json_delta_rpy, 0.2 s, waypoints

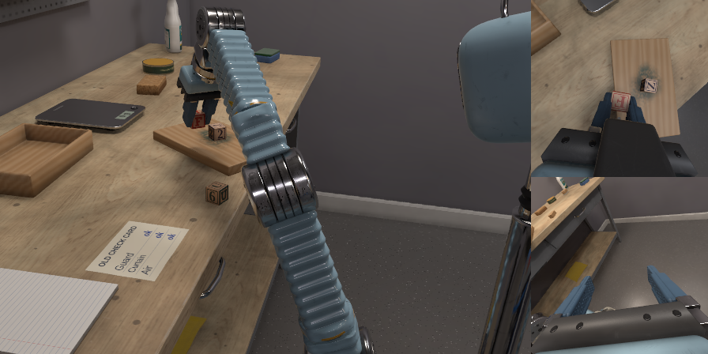R 342 -263 961, 68 49 -54, 49 -86 -16, 94. L 346 551 996, 36 32 -87, 67 -75 0, 29. Camera -676 207 1366, 89 17 -42, 21 -98 4

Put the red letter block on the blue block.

{"right": {"position": {"x": -0.1, "y": 0.0, "z": 0.0}, "rotation": {"roll": 0.1, "pitch": 0.0, "yaw": 0.0}}, "left": {"position": {"x": 7.1, "y": -2.7, "z": -0.6}, "grip": 0.18}}
